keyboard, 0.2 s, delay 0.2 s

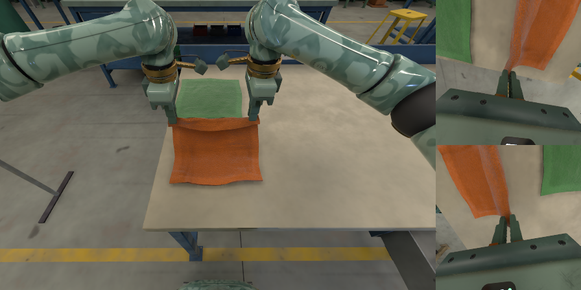R 93 316 357, 0 100 0, -2 0 100, 9. L -121 323 350, -2 100 0, 2 0 -100, 4. Base. Head 0 52. Camera 1265, 0 78 62, 100 0 0

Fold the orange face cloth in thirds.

R> f20 w15 x2 L> f18 w13 x4
